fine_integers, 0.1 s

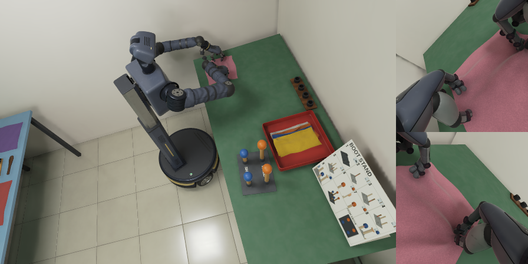R 526 29 15, 0 0 -100, 98 -21 0, 0, tips 14 33 124, 23 45 124, 6 51 123, -10 43 56, -22 42 51. L 599 193 21, 2 -1 -100, -80 60 -2, 39, tips 15 -20 124, 24 -74 125, 7 -74 126, -10 -40 66, -21 -39 60. Base. Camera -145 -1153 1489, 14 52 -84, 80 -56 -21
52650,2880,1480,-24447,-19676,-56,14,1418,3308,12410,2267,4519,12382,588,5126,12324,-1042,4334,5603,-2174,4154,5069,59919,19323,2065,-14053,27978,-312,3906,1469,-1962,12413,2369,-7378,12517,652,-7360,12555,-952,-4036,6641,-2146,-3944,5972,0,0,0

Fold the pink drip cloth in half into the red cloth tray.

52827,2711,993,-24497,-19679,-44,0,1622,4459,12091,2162,4204,12225,589,5057,12314,-1065,4362,5592,-2097,4076,5133,60091,19322,1914,-14062,27986,-300,3903,1474,-1973,12415,2370,-7382,12520,582,-7350,12554,-951,-4036,6652,-2133,-3945,5980,-1,0,2
